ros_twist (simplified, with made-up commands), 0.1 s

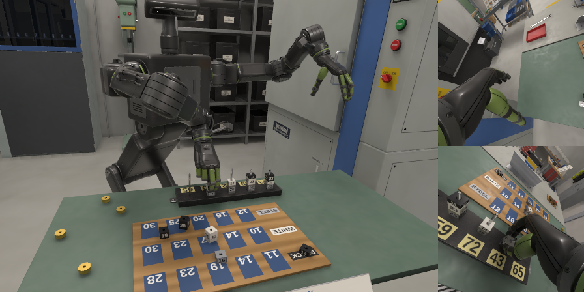R 323 -67 56, 1 0 -100, 88 -47 1, 19, tips 15 30 124, 23 64 125, 6 64 125, -10 43 56, -22 42 51. L 502 330 336, 0 0 -100, -100 0 0, 96, tips 15 12 123, 21 -106 124, 4 -106 125, -13 -107 122, -28 -104 102. Base. Camera 880 -625 480, -65 68 -34, 72 69 3

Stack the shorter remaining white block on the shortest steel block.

right_twist: {linear: {x: -0.001, y: -0.002, z: -0.018}, angular: {x: 0.00, y: 0.00, z: 0.00}}
right_gripper: {position: 0.004}
right_thumb: {thumb_x: -0.005, thumb_y: -0.060, thumb_z: 0.020}
right_index: {index_x: 0.005, index_y: 0.031, index_z: 0.006}
right_middle: {middle_x: 0.002, middle_y: 0.033, middle_z: 0.011}
right_ring: {ring_x: 0.000, ring_y: 0.000, ring_z: 0.000}
right_little: {little_x: 0.000, little_y: 0.000, little_z: 0.000}
left_twist: {linear: {x: 0.000, y: 0.000, z: 0.000}, angular: {x: 0.00, y: 0.00, z: 0.00}}
left_gripper: {position: 0.096}
left_thumb: {thumb_x: 0.000, thumb_y: 0.000, thumb_z: 0.000}
left_index: {index_x: 0.000, index_y: 0.000, index_z: 0.000}
left_middle: {middle_x: 0.000, middle_y: 0.000, middle_z: 0.000}
left_ring: {ring_x: 0.000, ring_y: 0.000, ring_z: 0.000}
left_little: {little_x: 0.000, little_y: 0.000, little_z: 0.000}
cmd_vel: {linear: {x: 0.000, y: 0.000}, angular: {z: 0.00}}
